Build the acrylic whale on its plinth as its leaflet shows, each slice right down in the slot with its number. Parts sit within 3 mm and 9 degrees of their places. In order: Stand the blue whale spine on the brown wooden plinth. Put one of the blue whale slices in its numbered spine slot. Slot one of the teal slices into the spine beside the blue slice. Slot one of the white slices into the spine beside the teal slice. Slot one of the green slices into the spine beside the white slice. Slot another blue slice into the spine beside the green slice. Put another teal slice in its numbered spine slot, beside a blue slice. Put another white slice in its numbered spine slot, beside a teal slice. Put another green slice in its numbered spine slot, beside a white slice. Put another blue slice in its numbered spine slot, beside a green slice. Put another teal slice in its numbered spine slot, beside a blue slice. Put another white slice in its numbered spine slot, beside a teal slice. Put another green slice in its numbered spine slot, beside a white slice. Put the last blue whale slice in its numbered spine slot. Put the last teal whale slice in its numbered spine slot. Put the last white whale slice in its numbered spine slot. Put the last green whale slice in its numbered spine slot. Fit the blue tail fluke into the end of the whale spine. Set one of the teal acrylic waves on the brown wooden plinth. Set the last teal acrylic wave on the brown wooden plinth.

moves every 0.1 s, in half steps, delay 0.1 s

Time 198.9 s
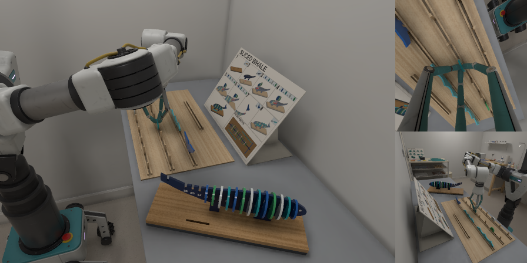C536 R469626448500600500425500567001t500494699i508505700m495501699e469545360

R498396500e482452494
R500372492t500511496i482488492m516496494
R504358484
R510362464500504500500
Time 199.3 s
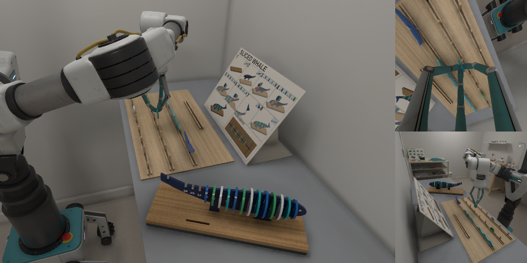C536 R469609447500600500425500567001t500494698i508505700m495501699e466537358

R521376444500506500500
R533404416500512502500
R541430395500516502500
R548460377500520504500i482487491m517497493
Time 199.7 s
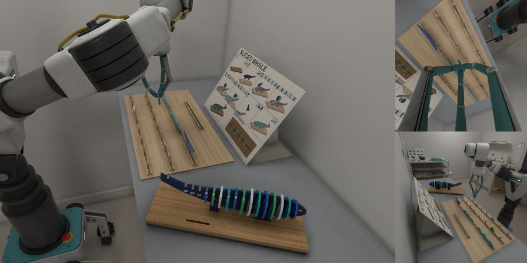C536 R474593437499600501429499570001t500494698i508505700m495501699e463532349

R554478367500522502500
R554492361500524502500e476522382
R556496359500524502500i481489491m515492493e472524386
R556498359498524504500
